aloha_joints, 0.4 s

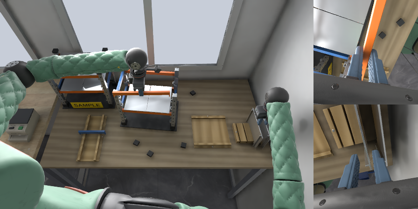R joints 8 54 5 94 49 -104 173, 651 -732 190, 1 -9 -100, 10 -99 9, 24. L joints 77 19 -81 106 -101 97 1, 669 -119 345, 0 0 -100, -100 -10 0, 11. Torso joints 911. Base. Camera 51 -285 1107, 58 9 -81, 11 -99 -3
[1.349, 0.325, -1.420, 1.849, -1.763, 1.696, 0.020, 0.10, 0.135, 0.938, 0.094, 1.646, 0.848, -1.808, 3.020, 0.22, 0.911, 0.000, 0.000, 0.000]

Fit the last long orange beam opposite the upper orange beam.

[1.322, 0.314, -1.447, 1.822, -1.803, 1.661, -0.007, 0.00, 0.135, 0.938, 0.095, 1.647, 0.848, -1.808, 3.020, 0.22, 0.911, 0.000, 0.000, 0.000]
